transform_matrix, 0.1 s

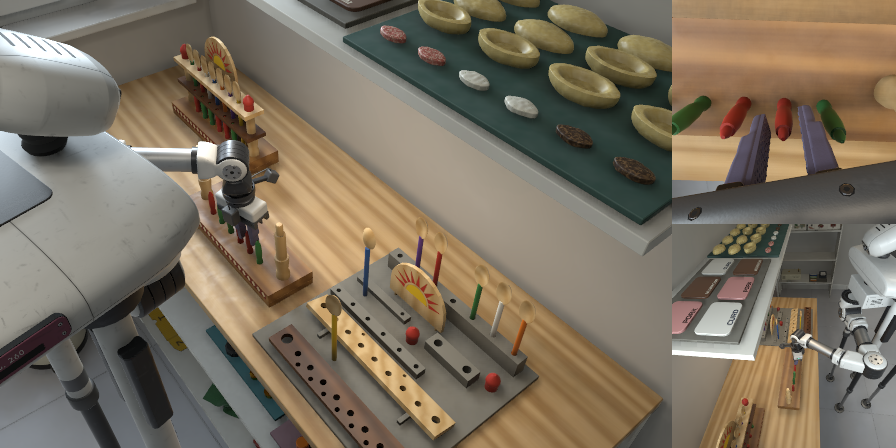R 570 132 95, 7 0 -100, 5 -100 0, 26. Base. Camera -81 -675 1101, 55 47 -69, 65 -76 0
matrix: 0.996 0.052 0.070 0.570 0.052 -0.999 0.000 0.132 0.070 0.003 -0.998 0.095; gripper: 0.026
base: 0.000 0.000 0.000

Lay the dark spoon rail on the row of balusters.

matrix: 0.996 0.053 0.070 0.570 0.053 -0.999 0.001 0.131 0.069 0.003 -0.998 0.099
